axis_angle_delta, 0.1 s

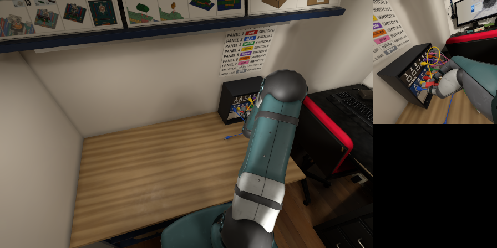R 598 -330 1035, 85 11 -52, 9 -99 -7, 2, tips 13 34 124, 18 56 126, 7 45 63. Base. Head -15 49. Camera 14 154 1724, 64 -17 -75, -26 -97 0

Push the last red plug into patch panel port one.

position: 4.6 -1.8 -1.0; rotation: -0.55 -0.81 0.21 4.7; gripper: 0.0; thumb: 0.4 2.3 -0.9; index: 0.3 -2.3 -1.1; middle: 0.0 0.0 0.0
base: 0.0 0.0 0.0
